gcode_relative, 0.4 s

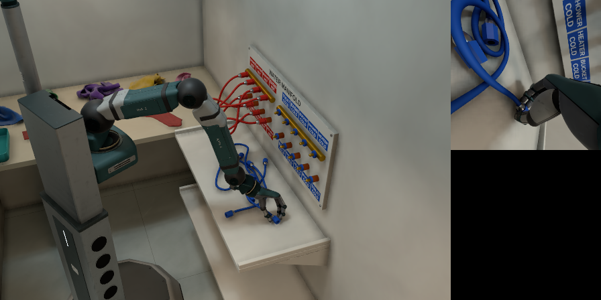R 436 -489 797, -12 -46 -88, 93 -36 6, 21, tips 15 30 125, 21 67 126, 4 65 126. Base. Camera -600 -1247 2046, 58 56 -59, 70 -72 0

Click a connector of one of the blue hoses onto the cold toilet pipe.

G91 G1 X-0.2 Y0.3 Z0.0 A0.0 B0.0 C0.0 S1.3
M100 (thumb) -0.5 15.8 -5.3
M100 (index) -1.2 -12.9 -2.1
M100 (middle) 0.5 -11.3 -2.0
